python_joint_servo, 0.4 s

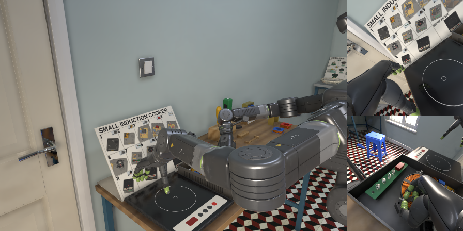R joints 71 10 -81 60 112 -81 -55, 421 33 46, -37 -11 -92, -28 96 0, 0, tips 18 35 106, 19 55 108, 7 44 69, -10 40 61, -21 39 55. L joints 54 87 -60 104 72 -47 24, 453 471 134, 0 0 -100, -100 -1 0, 96, tips 15 12 123, 21 -106 124, 4 -106 125, -13 -107 122, -28 -104 102. Torso joints 285. Base. Camera -135 940 627, 69 -65 -32, -69 -72 -2
right.servo_j([1.231, 0.170, -1.416, 1.040, 1.948, -1.416, -0.964])
right.gripper.move(0.000)
right.move_thumb(0.018, 0.035, 0.106)
right.move_index(0.019, 0.055, 0.108)
right.move_middle(0.007, 0.044, 0.069)
right.move_ring(-0.010, 0.040, 0.061)
right.move_little(-0.021, 0.039, 0.055)
left.servo_j([0.939, 1.527, -1.040, 1.822, 1.259, -0.822, 0.411])
left.gripper.move(0.096)
left.move_thumb(0.015, 0.012, 0.123)
left.move_index(0.021, -0.106, 0.124)
left.move_middle(0.004, -0.106, 0.125)
left.move_ring(-0.013, -0.107, 0.122)
left.move_little(-0.028, -0.104, 0.102)
torso.move(0.285)
base.move(0.000, 0.000, 0.000)

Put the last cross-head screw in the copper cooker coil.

right.servo_j([1.245, 0.180, -1.407, 1.067, 1.951, -1.425, -0.939])
right.move_thumb(0.018, 0.038, 0.105)
right.move_index(0.019, 0.052, 0.106)
right.move_middle(0.007, 0.044, 0.066)
right.move_ring(-0.010, 0.041, 0.060)
right.move_little(-0.021, 0.040, 0.054)
